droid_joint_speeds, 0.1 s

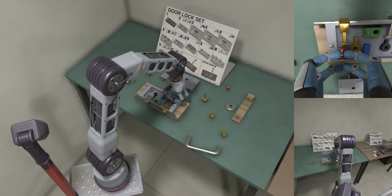R joints 56 11 113 0 57 -99, 570 -373 47, -1 1 -100, 74 68 0, 5, tips 18 -11 131, 18 10 132, -18 6 129, -18 -6 129. Torso joints 186. Base. Camera -295 -185 1143, 64 -3 -77, -17 -98 -10

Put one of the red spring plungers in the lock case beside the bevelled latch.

[0.00, 0.00, -0.01, 0.00, 0.01, 0.00, 0.98, 0.000, -0.025, 0.015, 0.000, 0.040, 0.020, 0.000, 0.020, 0.010, 0.000, -0.020, 0.010, 0.000, 0.000, 0.000, 0.00]
